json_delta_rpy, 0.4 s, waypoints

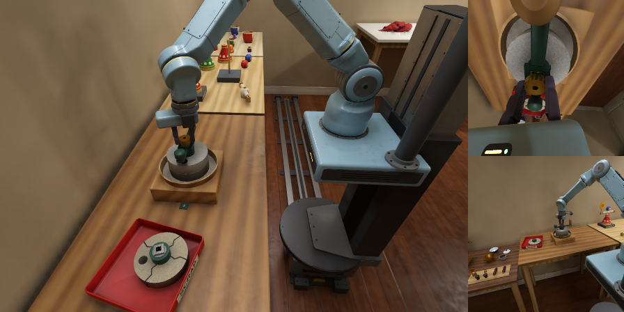R 556 221 165, 1 0 -100, -94 -34 -1, 31. Base. Camera 382 767 557, 7 -77 -64, -100 -8 -2

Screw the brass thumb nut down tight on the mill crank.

{"arm": {"position": {"x": 0.8, "y": 12.8, "z": 0.9}, "rotation": {"roll": 0.0, "pitch": 0.0, "yaw": -51.7}, "grip": 0.36}, "base": {"forward": 0.0, "left": 0.9, "turn_left": 0.0}}
